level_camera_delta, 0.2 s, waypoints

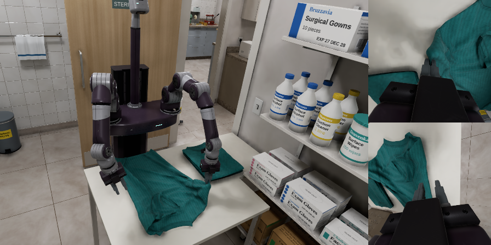R -194 825 835, 31 95 9, -82 31 -47, 28. L 220 905 1023, 1 100 -7, -98 0 -18, 4. Base. Camera 1815, 5 48 87, 99 -10 0

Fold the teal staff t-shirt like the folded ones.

R500500500 L480491483499489502498 B500500500
